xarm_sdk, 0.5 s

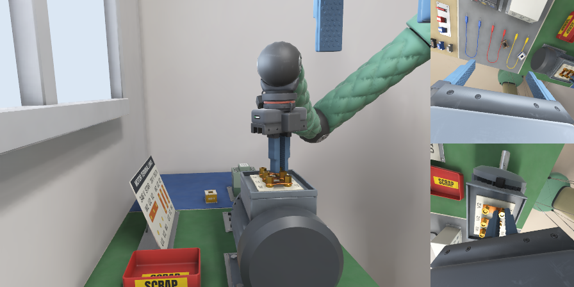R 662 -74 230, 0 0 -100, -92 -39 0, 12. L 734 350 432, 0 0 -100, 0 -100 0, 110. Base. Camera 861 558 389, -10 -98 -16, -99 11 -3
right.set_servo_cartesian([661.8, -73.7, 230.0, 179.8, 0.1, -66.8])
right.set_gripper_position(93)
left.set_servo_cartesian([734.1, 350.0, 431.7, 179.9, 0.1, 0.0])
left.set_gripper_position(850)
base.move(0.0, 0.0, 0.0)

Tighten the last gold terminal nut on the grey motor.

right.set_servo_cartesian([662.8, -74.0, 230.2, 180.2, -0.1, -74.1])
right.set_gripper_position(209)
left.set_servo_cartesian([734.1, 349.5, 431.8, 180.0, 0.1, 0.0])
base.move(0.0, -0.1, 0.0)
